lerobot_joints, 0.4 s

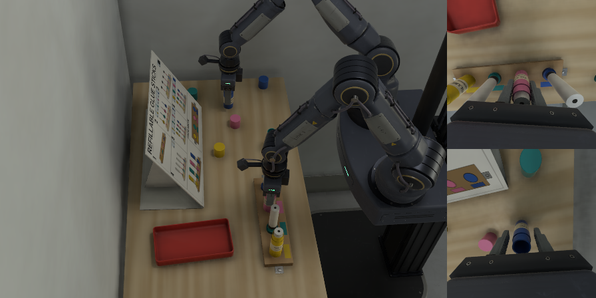R joints 10 45 -10 91 -19 40 6, 498 -330 52, 0 0 -100, -15 -99 0, 52. L joints -30 45 -23 113 -8 30 9, 413 117 78, 0 0 -100, -18 -98 0, 33. Torso joints 557. Base. Camera 636 1059 1430, -6 -64 -77, -100 7 1
{"right_j1.pos": 10.1, "right_j2.pos": 45.3, "right_j3.pos": -9.8, "right_j4.pos": 91.0, "right_j5.pos": -19.0, "right_j6.pos": 39.7, "right_j7.pos": 6.1, "right_grip.pos": 48, "left_j1.pos": -30.2, "left_j2.pos": 45.0, "left_j3.pos": -22.6, "left_j4.pos": 112.7, "left_j5.pos": -7.5, "left_j6.pos": 29.5, "left_j7.pos": 9.4, "left_grip.pos": 30, "t1.pos": 556.7, "forward.pos": 0.0, "left.pos": 0.0, "turn_left.pos": 0.0}

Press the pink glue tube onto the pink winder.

{"right_j1.pos": 10.1, "right_j2.pos": 45.3, "right_j3.pos": -9.8, "right_j4.pos": 91.0, "right_j5.pos": -19.0, "right_j6.pos": 39.8, "right_j7.pos": 6.1, "right_grip.pos": 11, "left_j1.pos": -30.3, "left_j2.pos": 44.9, "left_j3.pos": -22.6, "left_j4.pos": 112.8, "left_j5.pos": -7.5, "left_j6.pos": 29.6, "left_j7.pos": 9.5, "left_grip.pos": 47, "t1.pos": 557.0, "forward.pos": 0.0, "left.pos": -0.1, "turn_left.pos": 0.0}
